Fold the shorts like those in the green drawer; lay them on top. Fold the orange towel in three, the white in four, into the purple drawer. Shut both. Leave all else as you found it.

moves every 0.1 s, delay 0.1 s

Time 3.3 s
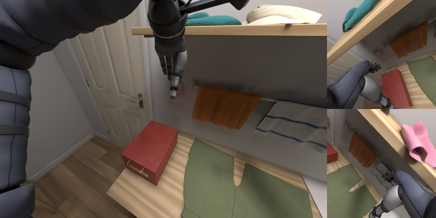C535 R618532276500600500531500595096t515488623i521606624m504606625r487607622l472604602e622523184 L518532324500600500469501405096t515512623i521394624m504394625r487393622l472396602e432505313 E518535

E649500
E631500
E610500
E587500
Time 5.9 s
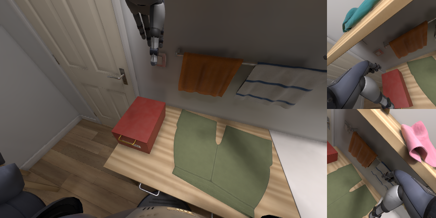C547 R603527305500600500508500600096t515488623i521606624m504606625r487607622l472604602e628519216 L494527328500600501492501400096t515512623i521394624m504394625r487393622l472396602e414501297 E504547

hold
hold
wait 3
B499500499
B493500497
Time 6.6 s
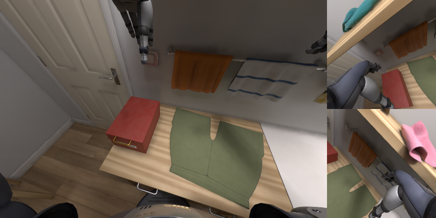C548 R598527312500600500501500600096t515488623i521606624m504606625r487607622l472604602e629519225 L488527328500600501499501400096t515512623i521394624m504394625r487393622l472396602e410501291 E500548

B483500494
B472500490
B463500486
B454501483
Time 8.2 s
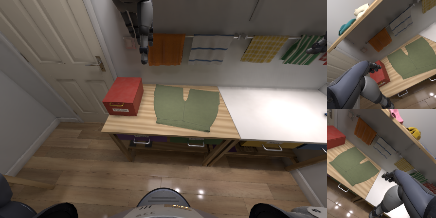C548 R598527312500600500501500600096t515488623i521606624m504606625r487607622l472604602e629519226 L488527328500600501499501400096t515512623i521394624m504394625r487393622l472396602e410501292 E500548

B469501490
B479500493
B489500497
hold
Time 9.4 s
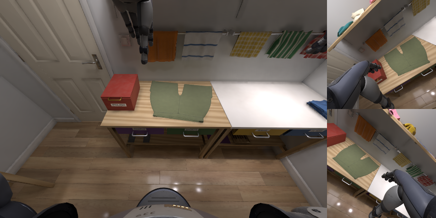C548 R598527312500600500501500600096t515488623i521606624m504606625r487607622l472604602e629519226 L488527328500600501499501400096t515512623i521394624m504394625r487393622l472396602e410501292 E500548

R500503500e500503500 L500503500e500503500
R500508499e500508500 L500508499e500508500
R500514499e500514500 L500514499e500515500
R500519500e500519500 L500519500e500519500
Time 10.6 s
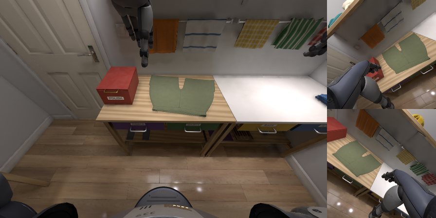C548 R598529312500600500501500600096t515488623i521606624m504606625r487607622l472604602e630520225 L488529328500600501499501400096t515512623i521394624m504394625r487393622l472396602e410501292 E500548

R500519500e500520500 L500520500e500520500
R500519500e499519500 L500519500e500520500
R500520500e499520500 L500519500e501520500
R500520500e500521500 L500520500e500521500
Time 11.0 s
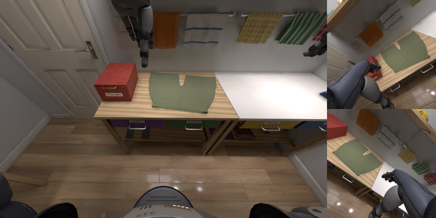C548 R598529312500600500501500600096t515488623i521606624m504606625r487607622l472604602e630520225 L488529328500600500499500400096t515512623i521394624m504394625r487393622l472396602e410501292 E500548

R500520500e500521500 L500520500e500521500
R500521500e500521500 L500521500e500521500
R500521500e500521500 L500521500e500521500
R500521500e500521500 L500521500e500521500
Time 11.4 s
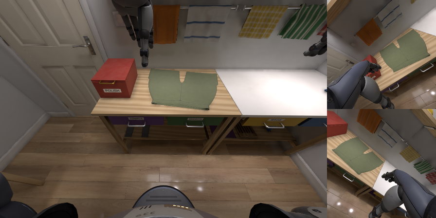C548 R598529312500600500501500600096t515488623i521606624m504606625r487607622l472604602e630520225 L488529328500600500499500400096t515512623i521394624m504394625r487393622l472396602e410501292 E500548

R500520500e500520500 L499520500e500521500
R499519500e499519500 L500519500e500520499
R499516499e498517499 L500516500e501519499
R500511499e498512499 L500511499e501514499
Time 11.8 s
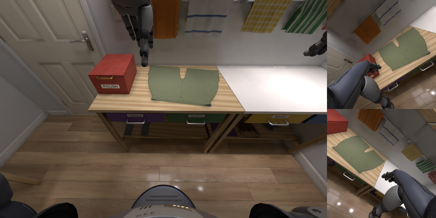C548 R598529312500600500501500600096t515488623i521606624m504606625r487607622l472604602e630520225 L488529328500600500499500400096t515512623i521394624m504394625r487393622l472396602e410501292 E500548

Le500507499
R500501500
hold
hold
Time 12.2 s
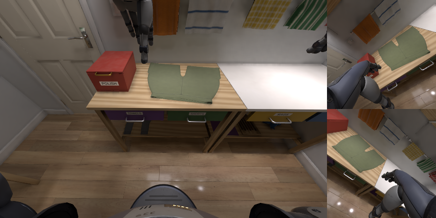C548 R598527312500600500501500600096t515488623i521606624m504606625r487607622l472604602e629518225 L488527328500600501499501400096t515512623i521394624m504394625r487393622l472396602e410500291 E500548

hold
R494516507504500500500t500501500i500499500m500498500r500499500l500499501 L491507504502501500500
R487531513508500500500t500505501i500497501r500497500l500498501 L482512507504503500500
R483537517509500500500t500503501m500497500 L478514509505504499500
R483536517509500500500t500503501i500497501m500496500r500497500l500499501 L479514509505504499500
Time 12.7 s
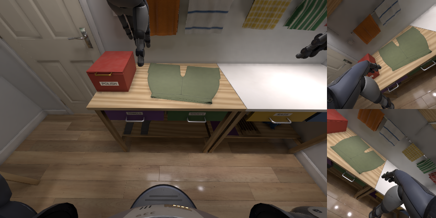C548 R595534315500600505501495600096t515490623i521604625m504605625r487605622l472603603e631524226 L485529329500600503497503400096t515512623i521394624m504394625r487393622l472396602e406503291 E500548

R484537516510500500500m500497500r500498500l500499501 L479513508505503499500
R485537516510500500500t500503500i500497500m500496500r500496500 L480513508505503500500
R485537516509500500500t500505501i500498500m500499500r500497500l500497501e508551526 L480513508505503500500
R484537516509500500500t500503500i500498500m500497500r500497500l500498501e505565535 L479514509505503500500
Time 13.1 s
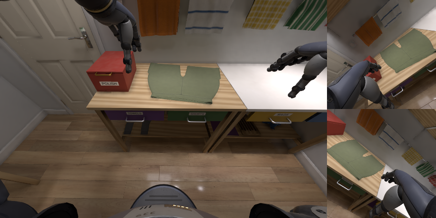C548 R589549322500598519501481598093t515493624i521601626m504601625r488602622l472602604e636538232 L476535333502599511492511401096t515512623i521394624m504394625r487393622l472396602e395510289 E500548

R484538517510501500500t500505501i500498500r500498500l500498501e498567531 L478514509505503499500
R484537517510501500500t500511501i500494501m500496500r500497500l500498501 L479514509505504499500
R485537515509500500500t500501500i500499500m500499500l500499500 L479514507504504500500
R485537514510500499500t500507501i500496501m500497500r500497500l500497502 L479514507504503500500
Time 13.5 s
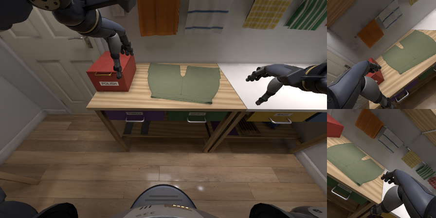C548 R583563329500595531502469595086t515498625i521598626m504599625r488599622l472599605e636564243 L468540337503598517488517402096t515512623i521394624m504394625r487393622l472396602e385518285 E500548

R485538513510500499500t500497499i500500499m500497500 L480514507505503499500
R485539512509500500500t500503500i500499500m500498500r500496500l500496502 L480514507505503499500e480518483
R485539509509500500500t500514500i500493501m500496500 L480514506504504499500e482517482
R485539507510501500500t500501499i500496500m500495500r500495500 L480515505504504499500
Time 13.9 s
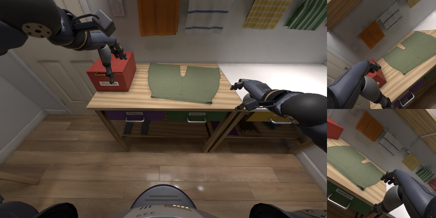C548 R575581336500589545501455589078t515502625i521595626m504595625r488595622l472596607e631581244 L458547341505597524482525405096t515512623i521394624m504394625r487393622l472396602e377527280 E500548

R485540505510501499500t500499499i500498499l501497501 L481516503504503499500
R485541505509500499500t500496499m500495500r500496500l501496502 L481517503503503499500
R486541504509500500500i500498499r500497500 L481517503503503500500
R485541503510500500500t500506500i500496500m500498500r500495500l500495501 L481517503503503499500
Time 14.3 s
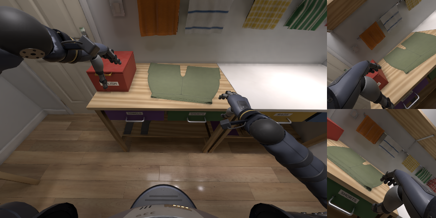C548 R569598339501582557501443582070t515505625i521591625m504590625r488590622l472592608e622600238 L450553343508595529478530407096t515512623i521394624m504394625r487393622l472396602e370535272 E500548

R485541502510500499500t501518499i500490501m500495500 L481516503504503499500
R485541502509500499500t500503500i500494500m500495500r500496500l500497500e462533472 L481517503503503499500
R486542502509501500500t500503500i500496500m500497500r500497500l499500499e458530472 L481517503503503499500
R486542502509501500500t500506499i500493499m500495499r500496500l499499499e451529472 L482517503503503499500
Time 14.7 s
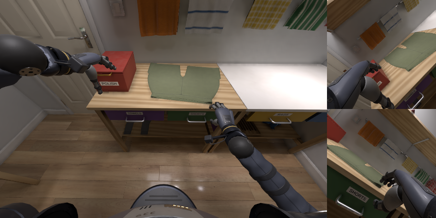C548 R562615341501574568501432574052t516517624i521583626m504585625r488585622l473584611e607616226 L442561345510594533474535410096t515512623i521394624m504394625r487393622l472396602e365542263 E500548

R485542502509500500500t500499500i500499500m500499500l499501498 L481517503504503499500
R485540502509500499500t500505499i500497500m500498500r500496500l499499498 L482516503503503499500
R488534502508500499500t500497500m500497500l499500499 L484513503503503499500
R490526502506500500500l499500499 L488511502
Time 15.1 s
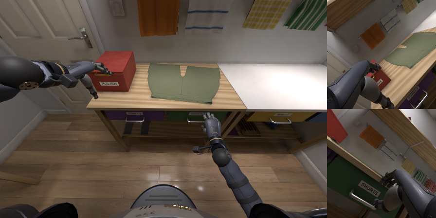C548 R556632342502564577501423564049t515517624i521580625m504582625r488581622l473581610e583628215 L435568346513592537470539413096t515512623i521394624m504394625r487393622l472396602e361548254 E500548

R492522502505500500500m500497500 L490510502502502500500
R493520501504500500500 L492507502
R495512499
L499501500
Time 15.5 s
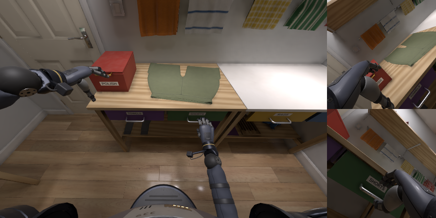C548 R552643343502558582501418558048t515516624i521579625m504578625r488579622l472581609e551632211 L430572347515591539468542415096t515512623i521394624m504394625r487393622l472396602e360550249 E500548

hold
hold
hold
hold
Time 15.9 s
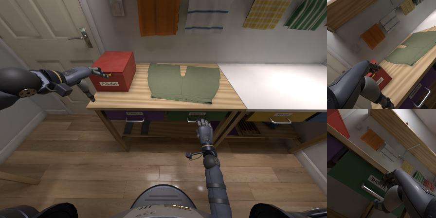C548 R552643343502557582501418557048t515516624i521579625m504578625r488579622l472581609e547632211 L430572347515591539468542415096t515512623i521394624m504394625r487393622l472396602e360550249 E500548

R499499501
hold
hold
hold
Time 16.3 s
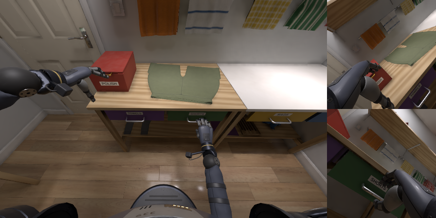C548 R552643343502557582501418557048t515516624i521579625m504578625r488579622l472581609e547632211 L430572347515591539468542415096t515512623i521394624m504394625r487393622l472396602e360550249 E500548

R500505510t500502500i500498500m500498500r500498500l501497500
R500511520t500505500m500499500r500494500l501494500
R500514524t501516498i500492499m500496500e494506525
R500513522t500504500i500495500m500496500r500495500l500495500e498505523
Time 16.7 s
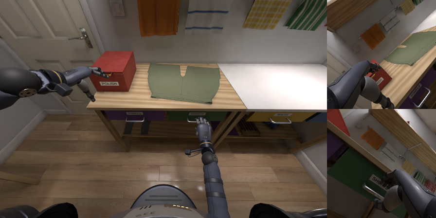C548 R552646349502557582501418557043t515519624i521577625m504577625r488576622l473577609e545633216 L430572347515591539468542415096t515512623i521394624m504394625r487393622l472396602e360550249 E500548

R500509516t499501500i500495500m500496500r500497500e499503517
R500505510t499499500i500499500m500499500r500497500l500498500e499501511
R501504506t500510498i500495499m500498499e500501507
R501503505t500500501i500499500m499500500l500499500e500501506
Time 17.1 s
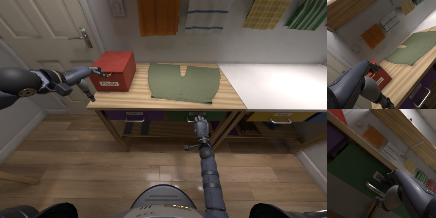C548 R552650355502557582501418557033t515524624i521571625m504573625r488572622l473573609e545634223 L430572347515591539468542415096t515512623i521394624m504394625r487393622l472396602e360550249 E500548

R500502504t501507499i500495500m500497500e500500504
Rt500494502i500501501m500498501e500500502
Rt500496501
Rt499500501i500497500m500497500r500496500l500496500
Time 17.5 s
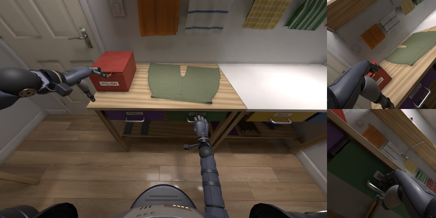C548 R552650356502557582501418557026t516529623i521568625m504571625r488571622l473573609e545634225 L430572347515591539468542415096t515512623i521394624m504394625r487393622l472396602e360550249 E500548

Rt500505500i500495500m500495500r500495500l500495500
Ri500495500m500495500r500495500l500495500
Rt500505500i500495500m500495500r500495500l500495500
Rt500504500i500495500m500495500r500495500l500495500
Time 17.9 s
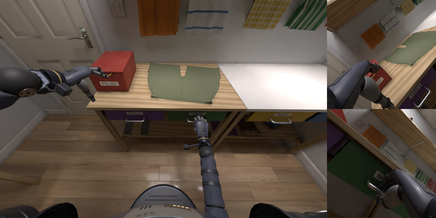C548 R552650356502557582501418557020t515530624i521564625m504566625r488566622l472568609e545634225 L430572347515591539468542415096t515512623i521394624m504394625r487393622l472396602e360550249 E500548

Rt500504500i500495500m500495500r500495500l500495500
Rt500504500i500495500m500495500r500495500l500495500
Rt499500500i500495500m500495500r500495500l500495500
Rt500499500i500495500m500495500r500495500l500495500
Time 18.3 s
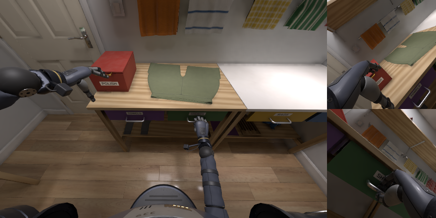C548 R552650356502557582501418557011t515533625i521558626m504560625r488560622l472562609e545634225 L430572347515591539468542415096t515512623i521394624m504394625r487393622l472396602e360550249 E500548

Ri500494500m500495500r500495500l500495500
Ri500498500m500495500r500499500l500494500
Rm500494500
Rt501515496i500492497m500497498r500497499l501495500
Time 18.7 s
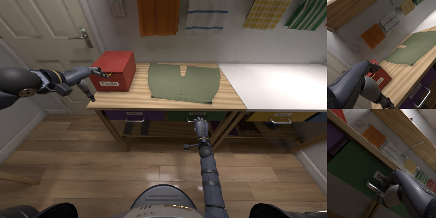C548 R552650356502557582501418557009t515531625i521555626m504555626r488556622l472555609e545634225 L430572347515591539468542415096t515512623i521394624m504394625r487393622l472396602e360550249 E500548

Rt503528489i499485494m500494496r500496498
Rt504537482i498479490m501491493r500495498
Rt504534483m501490494r501494498
Rt504534483i498479490m501489494r501494498l500498499
Rm500489495
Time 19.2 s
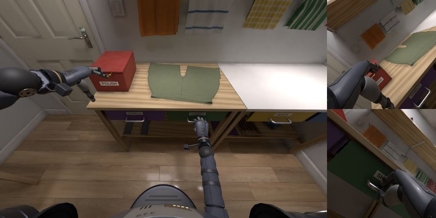C548 R552650356502557582501418557003t516536624i523553626m505555625r488556622l473551609e545634225 L430572347515591539468542415096t515512623i521394624m504394625r487393622l472396602e360550249 E500548

hold
R500499498m500490495l501498499
R501499494
R501499491
R501499488
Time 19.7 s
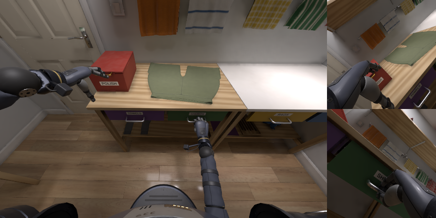C548 R552650356502557582501418557003t515536624i520554626m503555625r488556622l473551609e545634224 L430572347515591539468542415096t515512623i521394624m504394625r487393622l472396602e360550249 E500548

R501499484t504533484r501493497
R501499478
R500499473e503495474 L500499498
R500499470e505494472
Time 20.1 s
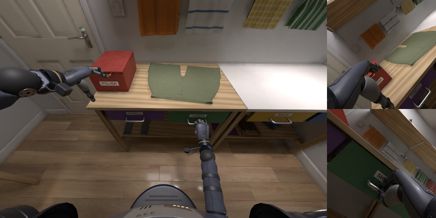C548 R552650350502557582500418557003t515536624i520554626m503555626r488556622l473551609e544634220 L430572347515591539468542415096t515512623i521394624m504394625r487393622l472396602e361550248 E500548

R501499470e502493472
R501499470e499492473
R501499470e498491473
R501499470
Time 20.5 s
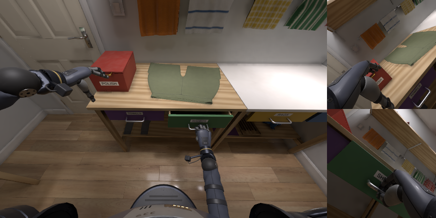C548 R552651340502557582500418557003t515536624i520554626m503555626r488556622l473551609e545631210 L430572347515591539468542415096t515512623i521394624m504394625r487393622l472396602e361550248 E500548

R501499470
R501499470e500489473
R501499470i499478489l500499500
R501499470
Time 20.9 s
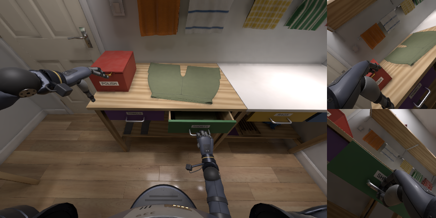C548 R551650330502557582501418557003t515536624i520554626m503555626r488556622l473551609e545628201 L430572347515591539468542415096t515512623i521394624m504394625r487393622l472396602e361550248 E500548

R501499470e501486474
R501499470
R501499470
R501499470e504484476
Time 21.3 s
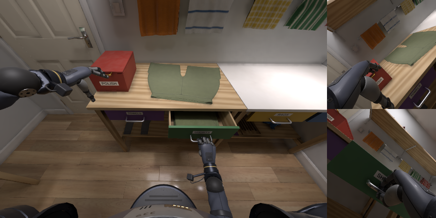C548 R551650320502557582501418557003t515536624i521554626m503555626r488556622l473551609e545623192 L430572347515591539468542415096t515512623i521394624m504394625r487393622l472396602e360550248 E500548

R501499470
R501499470
R501499470e506482477
R501499470e510482477
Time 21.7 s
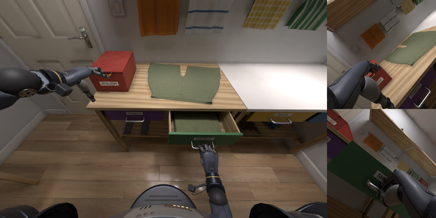C548 R551650309502557582501418557003t515536624i521554626m503555626r488556622l473551609e545617183 L430572347515591539468542415096t515512623i521394624m504394625r487393622l472396602e360550248 E500548

R501499470r501492496l499498500e509481478
R501499470e507480479
R501499472
R501499480
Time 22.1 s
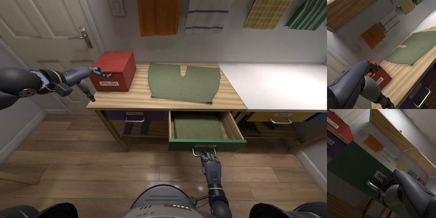C548 R551650299502557582500418557004t515536624i521554626m503555626r488556622l473551610e549611175 L430572347515591539468542415096t515512623i521394624m504394625r487393622l472396602e361550248 E500548

hold
hold
hold
R501499490
R501499485i498478489m502490495l498499499e508490491
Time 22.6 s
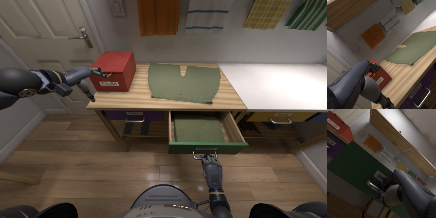C548 R551650297503557582500418557004t515536624i521554626m503555625r488556622l473550610e549608173 L430572347515591539468542415096t515512623i521394624m504394625r487393622l472396602e361550248 E500548

R501499482
R501499482500499501500
R501499483
R501499482
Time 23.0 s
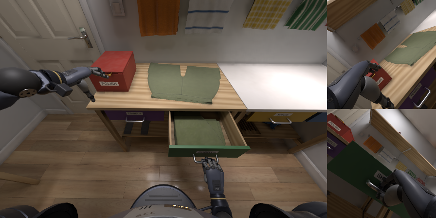C548 R551651292502557582500418557004t515536624i521554626m504555626r488556622l472550609e551605170 L430572347515591539468542415096t515512623i521394624m504394625r487393622l472396602e360550248 E500548

R501499482
R501499482
R501499483
R500499482
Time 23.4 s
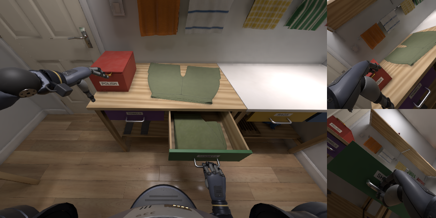C548 R551651287502557582500418557004t516536624i521554626m504555626r488556622l472550609e551602167 L430572347515591539468542415096t515512623i521394624m504394625r487393622l472396602e361550248 E500548

R500499482
R501499482m501491496l500498500
R501499482e505487491
R500499483e507488492
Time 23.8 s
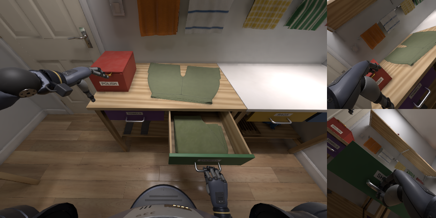C548 R551650282502557582500418557004t516536624i521554626m505555626r488556622l473550609e551598165 L430572347515591539468542415096t515512623i521394624m504394625r487393622l472396602e360550248 E500548

R500499487e505491494
hold
hold
hold
Rt501517494i499488495m500496498r500496498l500499500
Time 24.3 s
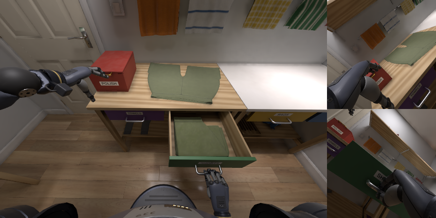C548 R551650279502557582500418557004t516536624i521554626m505555626r488556622l473550609e552596163 L430572347515591539468542415096t515512623i521394624m504394625r487393622l472396602e360550248 E500548

R501499496t500501500i500499500m500499500r500499500l500501500e507497498
R500499497t500499500i500501500m500502500r500502500l500502500e510498499
Rt500498500i499502500m500503500r500503500e508498499
R500500498t500497499i500503499m500503499r500504499l500504500
